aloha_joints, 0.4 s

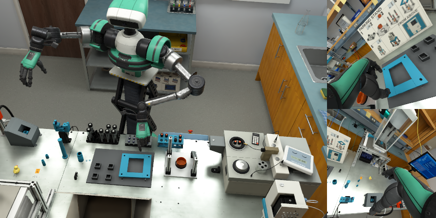R joints 103 40 -68 78 -109 93 -145, 573 -207 503, 0 0 -100, 100 0 0, 96, tips 15 -12 123, 21 106 124, 4 106 125, -13 107 122, -28 104 102. L joints 54 71 -73 120 27 -76 87, 462 315 143, 8 8 -99, -87 -48 -11, 35, tips 15 -12 125, 15 -81 126, 7 -44 74, -10 -40 66, -22 -39 59. Torso joints 429. Base. Camera 1394 840 1468, -66 -28 -70, -43 90 4
[0.940, 1.232, -1.276, 2.090, 0.475, -1.333, 1.515, 0.37, 0.015, -0.012, 0.125, 0.015, -0.081, 0.126, 0.007, -0.044, 0.074, -0.010, -0.040, 0.066, -0.022, -0.039, 0.059, 1.805, 0.692, -1.179, 1.368, -1.902, 1.618, -2.535, 1.00, 0.015, -0.012, 0.123, 0.021, 0.106, 0.124, 0.004, 0.106, 0.125, -0.013, 0.107, 0.122, -0.028, 0.104, 0.102, 0.429, 0.000, 0.000, 0.000]

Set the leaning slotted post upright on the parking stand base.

[1.093, 1.335, -1.206, 2.147, 0.681, -1.520, 1.533, 0.36, 0.015, -0.013, 0.125, 0.015, -0.081, 0.125, 0.007, -0.044, 0.074, -0.010, -0.040, 0.066, -0.022, -0.039, 0.060, 1.808, 0.689, -1.179, 1.367, -1.903, 1.620, -2.535, 1.00, 0.015, -0.012, 0.123, 0.021, 0.106, 0.124, 0.004, 0.106, 0.125, -0.013, 0.107, 0.122, -0.028, 0.104, 0.102, 0.428, 0.000, 0.000, 0.000]
